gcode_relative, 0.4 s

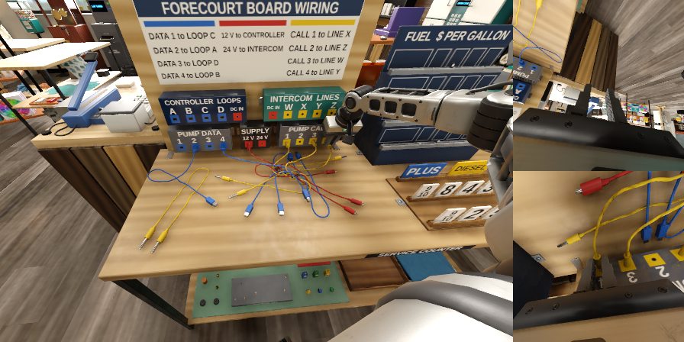R 547 -516 72, 35 -11 -93, 30 95 1, 12. L 445 330 240, 65 0 -76, -1 100 0, 27. Base. Head -23 43. Camera 115 -32 471, 67 -29 -68, -39 -92 0

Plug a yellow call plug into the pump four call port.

T1 G91 G1 X13.3 Y-4.3 Z-0.4 A-0.4 B-0.6 C0.1 S0.0
